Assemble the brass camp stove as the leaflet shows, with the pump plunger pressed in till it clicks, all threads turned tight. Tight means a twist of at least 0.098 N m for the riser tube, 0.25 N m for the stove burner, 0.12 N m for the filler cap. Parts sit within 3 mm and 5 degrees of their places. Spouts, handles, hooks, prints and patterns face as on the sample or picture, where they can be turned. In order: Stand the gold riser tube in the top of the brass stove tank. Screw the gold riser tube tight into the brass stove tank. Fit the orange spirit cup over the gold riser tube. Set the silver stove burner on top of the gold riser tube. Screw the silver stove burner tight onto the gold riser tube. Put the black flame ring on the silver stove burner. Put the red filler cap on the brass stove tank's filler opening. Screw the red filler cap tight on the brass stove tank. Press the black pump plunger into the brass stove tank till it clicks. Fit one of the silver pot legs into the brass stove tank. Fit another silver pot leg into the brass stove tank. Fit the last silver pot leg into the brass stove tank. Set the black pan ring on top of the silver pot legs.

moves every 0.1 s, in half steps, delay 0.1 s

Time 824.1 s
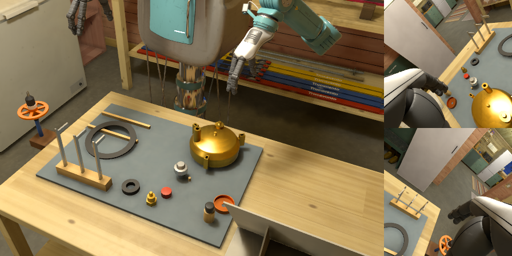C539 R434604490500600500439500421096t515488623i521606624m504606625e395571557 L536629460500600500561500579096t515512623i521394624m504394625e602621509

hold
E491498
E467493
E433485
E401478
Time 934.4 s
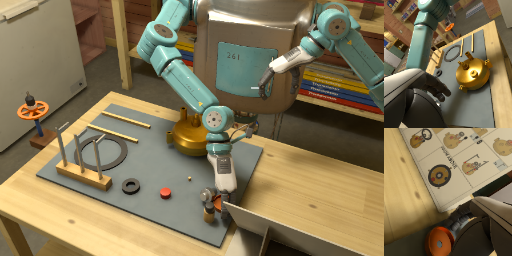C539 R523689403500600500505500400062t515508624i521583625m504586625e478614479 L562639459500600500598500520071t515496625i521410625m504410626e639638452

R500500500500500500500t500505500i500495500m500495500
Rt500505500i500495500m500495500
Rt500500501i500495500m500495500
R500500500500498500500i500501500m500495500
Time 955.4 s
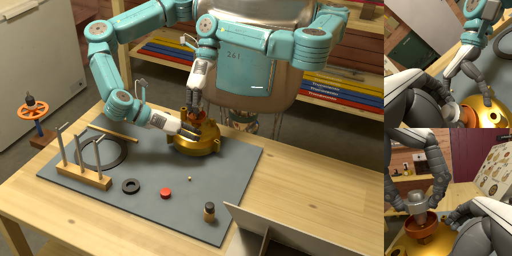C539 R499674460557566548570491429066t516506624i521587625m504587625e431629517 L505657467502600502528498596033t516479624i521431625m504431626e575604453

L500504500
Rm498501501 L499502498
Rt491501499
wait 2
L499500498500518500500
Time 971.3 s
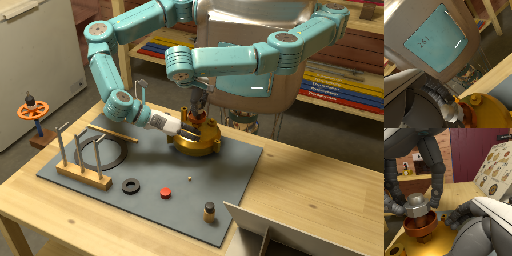C539 R498674460557567548570491429065t518507625i521586625m506588624e430630517 L506658467500600500465500406036t516479624i522428626m504427625e563611460

L500500500500416500500t500505500i500494500m500495500
L501502502500398500500i500493500e599498440
L499500503500388500500i499496500
L498498504501386502500e605472460
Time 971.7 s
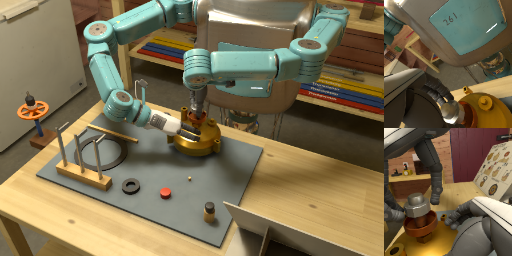C539 R499674460557567548570491429065t518507625i521586625m506588624e430630517 L506658467501600498537498407047t516484624i522422626m504422625e582610449

L498500501502390503500
L498500501501396502500e570436490
L498500501503408501500e539410508
L498498501501424502500
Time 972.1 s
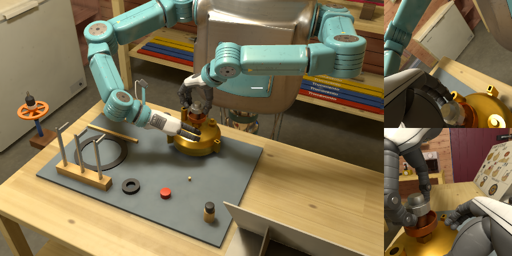C539 R499674460557566548570491429065t518507625i521586625m506588624e430630517 L506658468501600499590499457047t516484624i521422626m504422625e596597447

L497500499501432502500e496392538
L497500499501434502500
L497500499501436502500e468408557
L498500501502440499500e475452535
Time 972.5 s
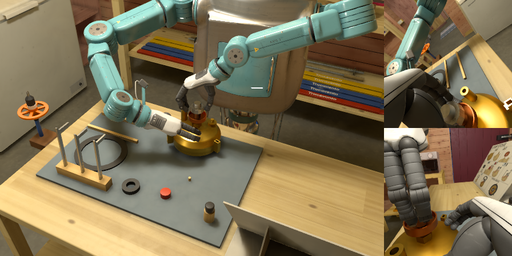C539 R499674460557566548570491429065t518507625i521586625m506588624e430630517 L506658467500600499600500498047t516484624i521422626m504422625e592575457

L498502501502440499500e486496507
L496500498501426502500e483522492
L495500496499404503500e461524499
L495498496499390503500e440536503
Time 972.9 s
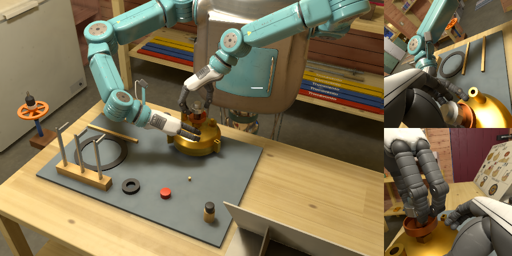C539 R499675460557566548570491429065t518507625i521586625m506588624e430630517 L506658467501600500589499546047t516484624i521422626m504422625e587577457

L496500501500386500500e427566498
L498500497500386500500e423592495
Re500502500 L501500497500386500500e420602505
L502502499502386499500
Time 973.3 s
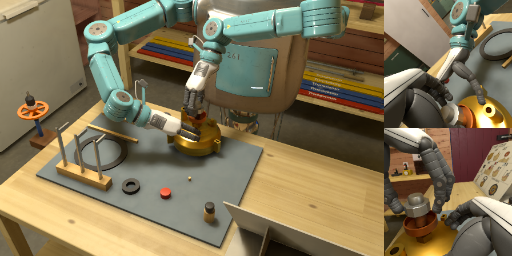C539 R499675460557567548570491429065t518507625i521586625m506588624e430630517 L505658467499600500527500596047t516484624i521422626m504422625e572593457

L500504500502386499500
L500502500499414498500
L501502502499460498500
hold
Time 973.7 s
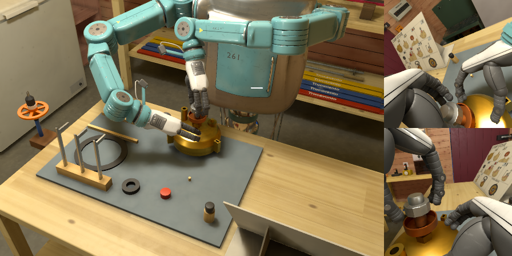C539 R498675460557566548570491429065t518507625i521586625m506588624e430630517 L505658467500600500460500592047t516484624i521422626m504422625e561600464

hold
hold
hold
Lt500498500i500501500
L499500498500504500500t500494500i500506500m500505500
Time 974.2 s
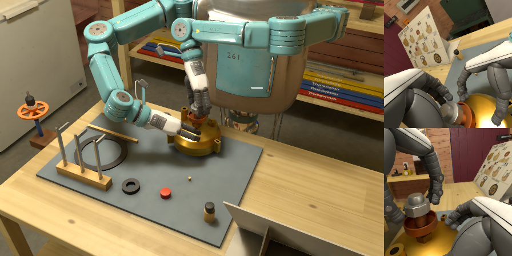C539 R499675460557566548570491429065t518507625i521586625m506588624e430630517 L505658467500600500459500591046t516483624i521423626m504422625e561600464

L499500498500510500500
L500500500500520500500i500506500m500505500
L500500500500536500500t499496500i500507500m500505500
L500500500502564499500t499496500i500504500m500502500
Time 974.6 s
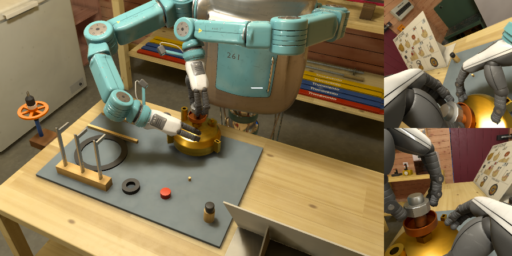C539 R499675460557566548570491429065t518507625i521586625m506588624e430630517 L505658467500600500479500598035t516478625i521429626m504428625e563599462

L500502500502590499500t499499500i500503499e561500455
L501502502503602501500t500494499i500504499e577522445
L501502502501606502500t500490498i500507498m501503499e585540444
L502502499500606500500t500488497i500508498
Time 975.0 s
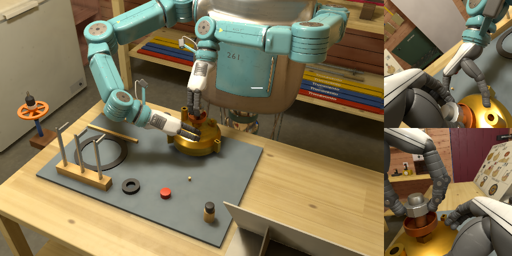C539 R499675460557566548570491429065t518507625i521586625m506588624e430630517 L505658467500600500542500591034t516478625i521430626m504428625e578602452

L502502499500606500500t500487497i500509498m500505499
L502500499500604500500
L502500499500604500500m500504499
L501502497502600499500
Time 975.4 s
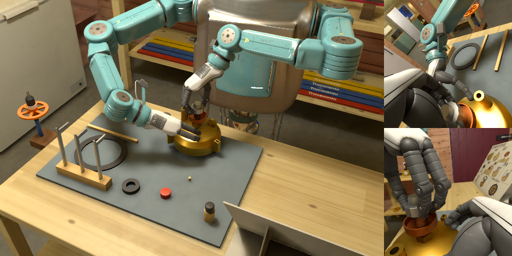C539 R499675460557566548570491429065t518507625i521586625m506588624e430630517 L506658468501600499593500537033t516477624i521431625m504429625e595607445

L502500496503594501500
L502500496503592501500
L499500496502592499500
L499500496502594499500
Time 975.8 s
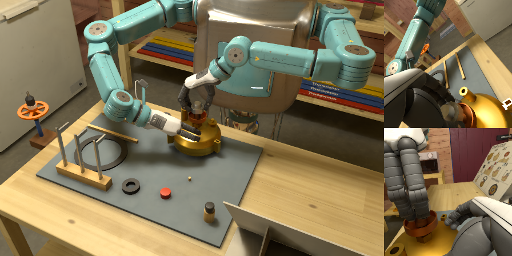C539 R499675460557567548570491429065t518507625i521586625m506588624e430630517 L506658468501600499595499470033t517477624i521431625m504429625e598612444

L499502496502600499500e452530510
L499500496502604499500
L498500497502606499500e415510527
L498502497502606499500e404488536
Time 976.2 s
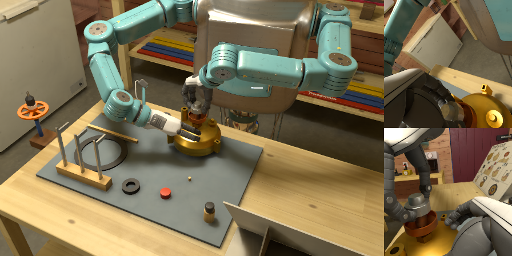C539 R499675460557567548570491429065t518507625i521586625m506588624e430630517 L507658467500600500542500409032t517477624i522431625m504429625e586618447

L498500497502606499500e396472546
L498500497502606499500
L496500498499606498500e394470572
L496500498499588498500
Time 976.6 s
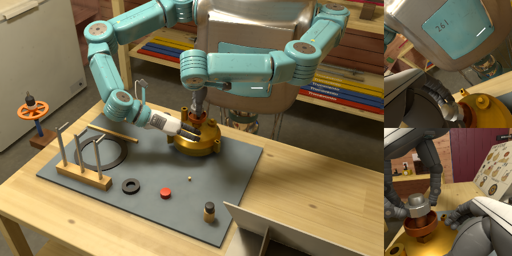C539 R499674460557567548570491429065t518507625i521586625m505588624e430630517 L507658466499600500468500405032t517477624i522430626m504429625e565613458

L496498501499548498500
hold
Lt497488498
hold
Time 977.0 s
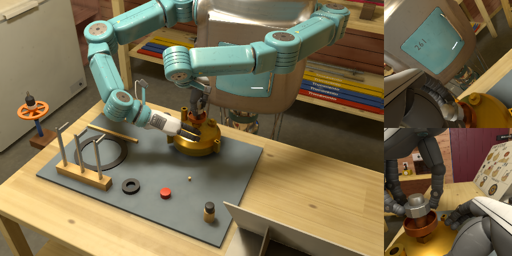C539 R499674460557567548570491429066t518506625i521586625m505588624e430630517 L507658466499600500456500410032t517477624i522430626m504429625e559611463

Lt498491498i499507498m500503499
L498500501502496499500t499496499i500503499m500501499
L498500501502492499500t500501500i500499500m500499500
L498500501499490498500i500499500m500499500
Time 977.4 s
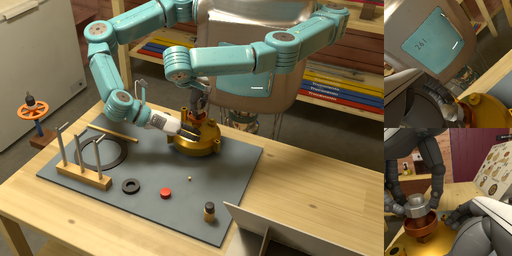C539 R498674460557567548570491429066t518507625i521586625m505588624e430630517 L507658466500600500459500409035t517478624i522429626m504427625e560611463

L497500502499486498500t501502500i500498500m500498500
L497500502500468500500t500502500i500498500m500498500e526496478
L498500501502446499500t500505500i500494500m500495500
L502500499500418500500t499506500i499494500m500496500
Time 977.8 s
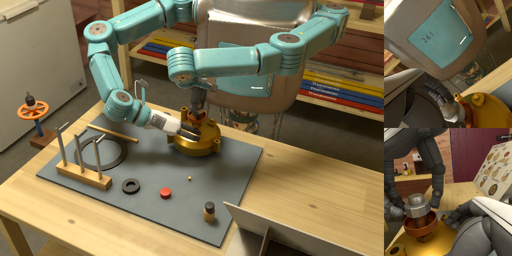C539 R498674460557567548570491429065t518507625i521586625m506588624e430630517 L506658467500600500480500402040t517480624i522426626m504425625e565611458

L500500500500398500500t498504500i499496500e603498438
L501498502501388502500
L499498503501388502500e609474458
L499500503501390502500
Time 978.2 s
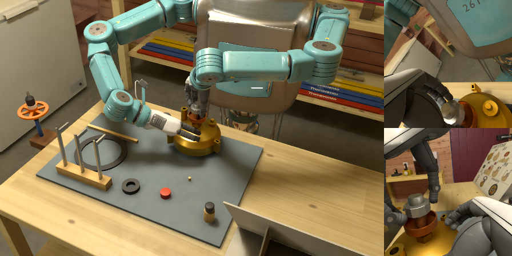C539 R499675460557566548570491429065t518507625i521586625m506588624e430630517 L506658467501600499562499421047t516484625i521422626m504422625e587609447

L498500501501394502500e572434489
L497500502502408503500e540410507
L498498501501422502500
L497498499503430501500e497396535
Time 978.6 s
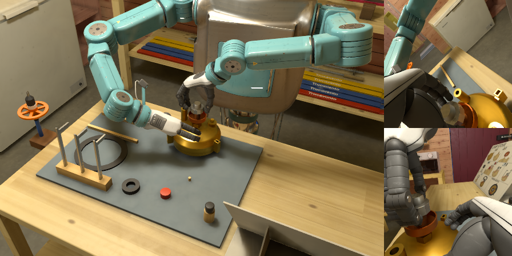C539 R499675460557567548570491429065t518507625i521586625m506588624e431630517 L506658468500600499597499474047t516484625i521422626m504422625e596592448

L497500499503434501500
L499500498500438500500e473422546
L500500500500440500500e480462528
L498502501501438502500e486500504
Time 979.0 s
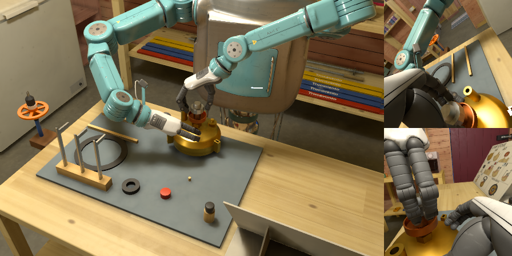C539 R498675460557566548570491429065t518507625i521586625m506588624e430630517 L506658468501600500599499513047t515484625i521422626m504422625e592576456

L496500498501426502500e481522493
L496498498500406500500
L495498496500392500500e434516517
L494500499498388501500e424546509
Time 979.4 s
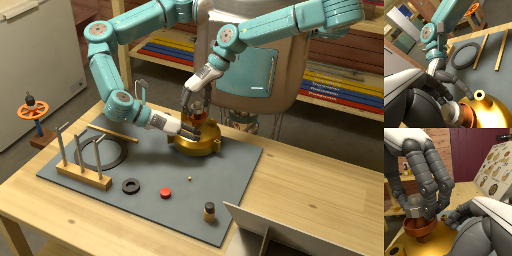C539 R498675460557567548570491429065t518507625i521586625m506588624e430630517 L505658467500600500565500576047t515484625i521422626m504422625e584579457

L496502498500386500500e422584498
L499502498500386500500e421604504
L502502499500386500500
L502502499502386499500
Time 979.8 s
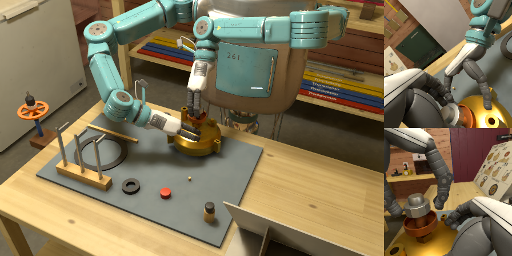C539 R499675460557566548570491429065t519507625i521586625m506588624e430630517 L505658467499600500498500600047t515484625i521422626m504422625e568596459

L500500500501410497500
L501502502499454498500
hold
L500502500500500500500
